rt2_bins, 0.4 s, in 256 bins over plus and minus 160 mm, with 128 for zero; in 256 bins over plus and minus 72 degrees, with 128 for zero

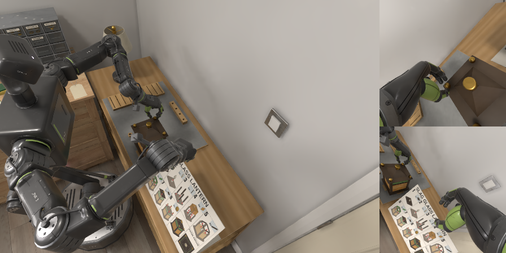R 522 -262 433, 0 1 -100, 65 76 1, 41, tips 15 19 124, 24 75 126, 6 75 125, -10 41 66, -22 39 59. L 465 134 218, 0 1 -100, -100 -10 0, 20, tips 15 -29 125, 24 -64 125, 6 -64 125, -10 -40 66, -22 -39 59. Base. Camera 443 -654 1130, 17 60 -78, 98 -17 8

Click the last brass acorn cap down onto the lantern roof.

0 128 128 128 128 128 128 145 128 128 128 128 128 128 128 128 128 128 128 128 128 128 128 128 128 128 128 128 128 232 128 123 128 128 132 128 128 133 128 128 128 128 128 128 128 128 128 128
